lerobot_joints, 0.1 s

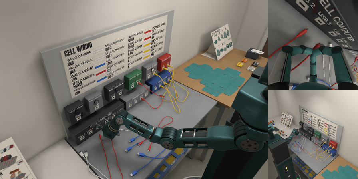R joints 67 56 53 14 -76 100, 315 -632 47, -25 -50 -83, -96 1 28, 2, tips 0 -10 136, 5 3 133, -10 6 136. Torso joints 535. Base. Camera 761 10 976, -57 -55 -61, -70 72 1
{"j1.pos": 66.5, "j2.pos": 56.1, "j3.pos": 52.7, "j4.pos": 14.1, "j5.pos": -76.3, "j6.pos": 99.9, "grip.pos": 1, "thumb_x.pos": 0.0, "thumb_y.pos": -10.5, "thumb_z.pos": 136.3, "index_x.pos": 4.9, "index_y.pos": 2.9, "index_z.pos": 133.4, "middle_x.pos": -9.6, "middle_y.pos": 5.5, "middle_z.pos": 136.4, "t1.pos": 534.8, "forward.pos": 0.0, "left.pos": 0.0, "turn_left.pos": 0.0}

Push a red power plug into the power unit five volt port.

{"j1.pos": 67.0, "j2.pos": 54.7, "j3.pos": 61.7, "j4.pos": 14.3, "j5.pos": -83.4, "j6.pos": 100.2, "grip.pos": 0, "thumb_x.pos": 0.0, "thumb_y.pos": -1.6, "thumb_z.pos": 130.0, "index_x.pos": -3.0, "index_y.pos": -1.1, "index_z.pos": 128.0, "middle_x.pos": 2.3, "middle_y.pos": -1.4, "middle_z.pos": 127.1, "t1.pos": 534.8, "forward.pos": -0.1, "left.pos": 0.0, "turn_left.pos": 0.0}
